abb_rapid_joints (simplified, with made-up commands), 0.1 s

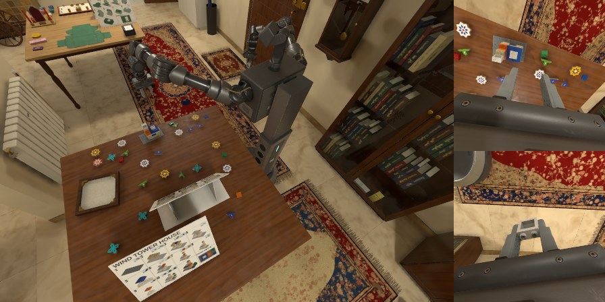R joints 106 36 -125 85 -65 15 -139, 579 -351 162, 0 0 -100, 99 13 0, 31. L joints 129 50 -141 63 -84 30 -88, 518 601 322, 0 0 -100, -3 -100 0, 41. Torso joints 727. Base. Camera -544 824 1156, 41 -37 -83, -61 -79 5
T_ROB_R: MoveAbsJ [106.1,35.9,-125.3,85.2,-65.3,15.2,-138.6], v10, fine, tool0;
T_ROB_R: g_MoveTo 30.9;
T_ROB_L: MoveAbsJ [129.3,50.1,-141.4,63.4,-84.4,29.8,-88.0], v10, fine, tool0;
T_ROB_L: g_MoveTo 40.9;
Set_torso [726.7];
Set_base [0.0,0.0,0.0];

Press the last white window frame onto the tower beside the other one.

T_ROB_R: MoveAbsJ [106.3,35.9,-125.2,85.6,-65.4,15.1,-138.4], v20, fine, tool0;
T_ROB_R: g_MoveTo 0.0;
T_ROB_L: MoveAbsJ [129.5,50.4,-141.4,63.5,-84.4,29.7,-88.1], v20, fine, tool0;
Set_base [-1.4,0.0,0.4];
